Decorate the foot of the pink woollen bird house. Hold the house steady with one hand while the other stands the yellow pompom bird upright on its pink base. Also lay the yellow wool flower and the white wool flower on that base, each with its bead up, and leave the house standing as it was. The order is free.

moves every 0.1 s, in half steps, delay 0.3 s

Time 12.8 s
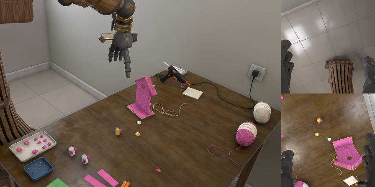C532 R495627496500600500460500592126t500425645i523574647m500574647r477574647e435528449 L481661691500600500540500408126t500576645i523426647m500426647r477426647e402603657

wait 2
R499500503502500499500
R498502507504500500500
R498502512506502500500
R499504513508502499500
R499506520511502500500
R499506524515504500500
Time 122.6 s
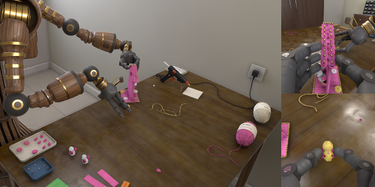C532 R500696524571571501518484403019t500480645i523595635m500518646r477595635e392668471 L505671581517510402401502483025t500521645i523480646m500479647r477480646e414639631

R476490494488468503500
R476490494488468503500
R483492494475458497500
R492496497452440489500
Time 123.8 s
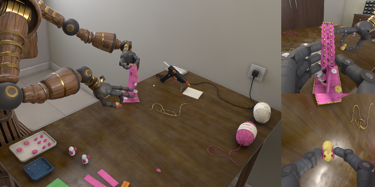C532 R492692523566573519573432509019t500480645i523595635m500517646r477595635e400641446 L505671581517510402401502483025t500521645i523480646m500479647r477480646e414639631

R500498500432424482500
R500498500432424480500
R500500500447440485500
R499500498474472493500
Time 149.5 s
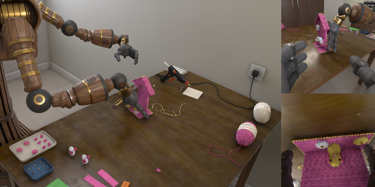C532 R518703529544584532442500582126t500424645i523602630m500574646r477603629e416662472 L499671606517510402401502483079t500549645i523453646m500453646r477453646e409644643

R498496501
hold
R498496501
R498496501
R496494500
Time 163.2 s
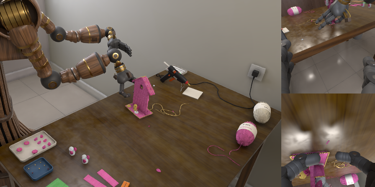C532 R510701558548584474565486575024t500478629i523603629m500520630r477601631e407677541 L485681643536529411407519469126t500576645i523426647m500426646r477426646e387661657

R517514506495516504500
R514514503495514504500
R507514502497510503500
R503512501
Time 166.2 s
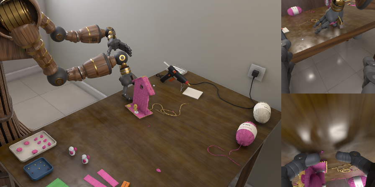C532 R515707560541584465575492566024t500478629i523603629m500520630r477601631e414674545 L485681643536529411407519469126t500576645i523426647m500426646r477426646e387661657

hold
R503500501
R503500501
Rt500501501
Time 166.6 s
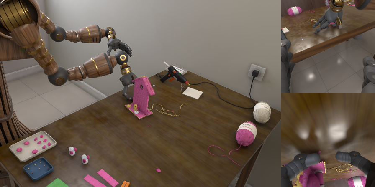C532 R515707560541584465575492566024t500478629i523603629m500520630r477601631e415673545 L485681643536529411407519469126t500576645i523426647m500426646r477426646e387661657

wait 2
R500498500t500491500m500509500
R497494499t500482505m500517507
R497486499t500474513m500522516
R496480500t500469515m500524514
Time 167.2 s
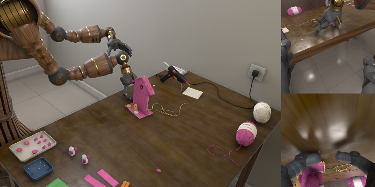C532 R516707560541584465575492566024t500478629i523603629m500520630r477601631e416673545 L485681643536529411407519469126t500576645i523426647m500426646r477426646e387661657

R492480501t500463510m500527508
R487482499500498500500t500458501m500522503
R480480493501492502500t500466496m500523500
R471474488501484502500t500486498
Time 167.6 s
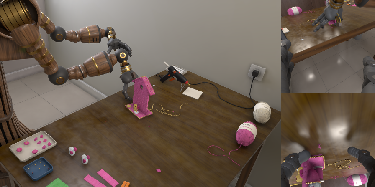C532 R515703561541584465575491566076t500454642i523603629m500547646r477601631e415673546 L485681643536529411407519469126t500576645i523426647m500426646r477426646e387661657

R463478482501478502500t500501501
R457482478501476504500t500507503
R455486475501474504500
R455488475501474504500
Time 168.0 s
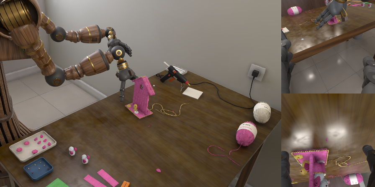C532 R510699559543585469569492572126t500418642i523603629m500573646r477601631e411675545 L486681643536529411407519469126t500576645i523426647m500426646r477426646e387661657

R455488475500474504500
R455486475500474504500
R455486475501474504500
R455488475501474504500
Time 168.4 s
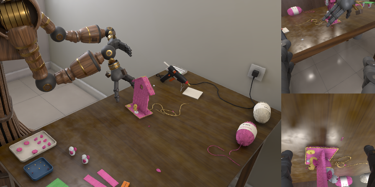C532 R500696554546586479553492584126t500423644i523603629m500574646r477601631e402679538 L485681643536529411407519469126t500576645i523426647m500426646r477426646e387661657

R455488473500474504500
R455488475500474504500
R455486475501474504500
R455486475501474504500
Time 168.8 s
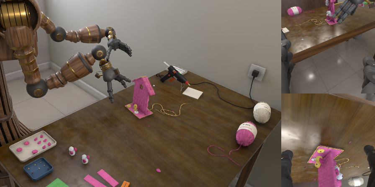C532 R491693549547588489535493593126t500424644i523603629m500574646r477601631e394682527 L485681643536529411407519469126t500576645i523426647m500426646r477426646e387661657

R455488475501474504500
R458488476500474504500
R461488477500474504500
R463490478501478504500
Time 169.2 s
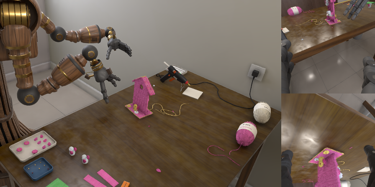C532 R481690544546589498516493598126t500424644i523603629m500574646r477601631e390682511 L485681643536529411407519469126t500576645i523426647m500426646r477426646e387661657

R469492482501482504500
R476492488501486504500
R487496494501492502500 L500500500
hold
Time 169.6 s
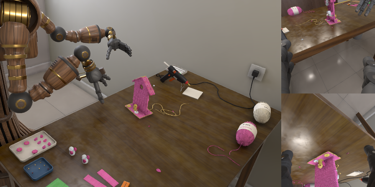C532 R473688539544590506500494600126t500424644i523603629m500574646r477601631e389677489 L485681643536529411407519469126t500576645i523426647m500426646r477426646e387661657

hold
hold
hold
hold
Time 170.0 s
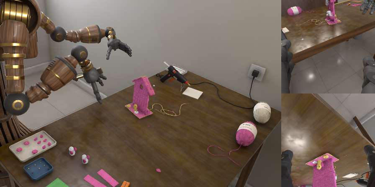C532 R470687538542590509493493600126t500424644i523603629m500574646r477601631e390673479 L485681643536529411407519469126t500576645i523426647m500426646r477426646e387661657

hold
hold
hold
hold
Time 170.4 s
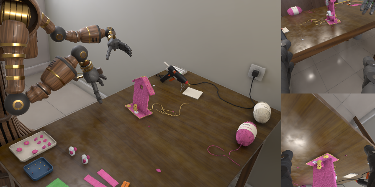C532 R470687538542590509493493600126t500424644i523603629m500574646r477601631e390673479 L485681643536529411407519469126t500576645i523426647m500426646r477426646e387661657

hold
hold
hold
hold
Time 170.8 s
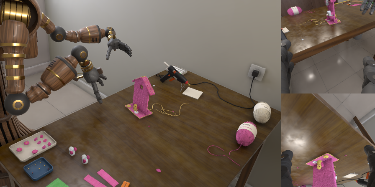C532 R470687538542590509493493600126t500424644i523603629m500574646r477601631e390673479 L486681643536529411407519469126t500576645i523426647m500426646r477426646e387661657

done
